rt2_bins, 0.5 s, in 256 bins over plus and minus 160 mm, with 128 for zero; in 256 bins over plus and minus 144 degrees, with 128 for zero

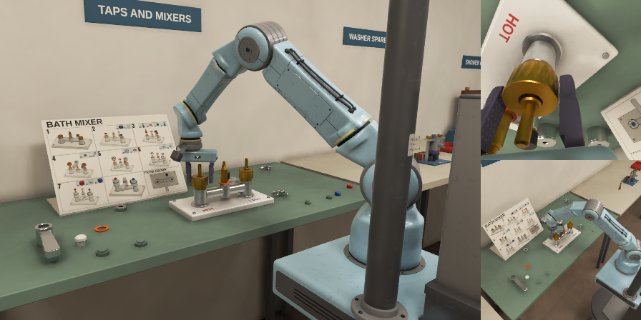R 593 192 104, 0 0 -100, 64 77 0, 54. Base. Camera -388 697 397, 80 -56 -21, -57 -82 1

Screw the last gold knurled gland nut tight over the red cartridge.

0 106 129 129 128 128 185 63 128 128 128
